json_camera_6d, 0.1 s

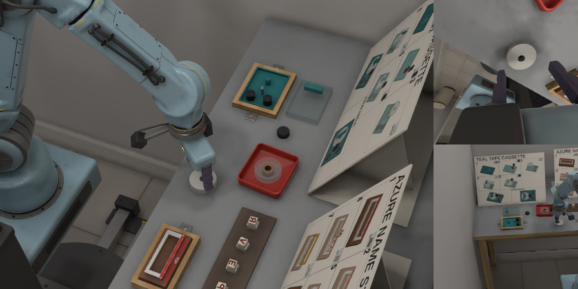R -48 24 1381, 7 62 78, 44 69 -58, 66. Camera 1146, -6 -62 -78
{"arm": {"position": [-0.048, 0.024, 1.381], "rotation": [0.898, -0.380, 0.223, 0.435, 0.689, -0.580], "gripper": 0.066}}

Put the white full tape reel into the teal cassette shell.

{"arm": {"position": [-0.047, 0.025, 1.384], "rotation": [0.898, -0.380, 0.223, 0.435, 0.689, -0.580], "gripper": 0.066}}
